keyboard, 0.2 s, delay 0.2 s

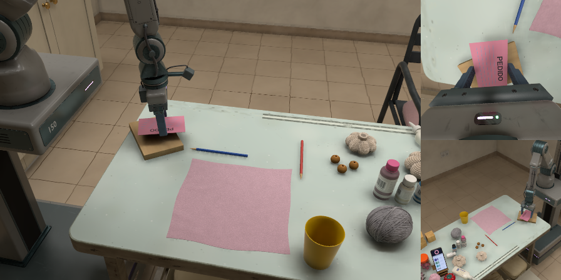R -130 618 875, 7 100 1, 10 0 -99, 76. Camera 673, 0 61 79, 100 0 0

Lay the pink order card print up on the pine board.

> a1 f1 s1 x1
